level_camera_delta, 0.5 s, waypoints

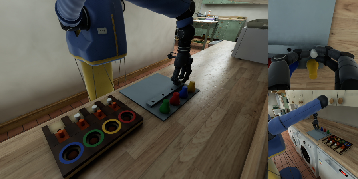R 264 365 645, 9 100 0, 72 -7 69, 12, tips 0 -19 159, 15 15 160, -15 16 160. Camera 1310, 0 54 84, 100 -1 0

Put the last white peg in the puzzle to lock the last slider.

R500493500500500500488t500504497i500496498m500496498
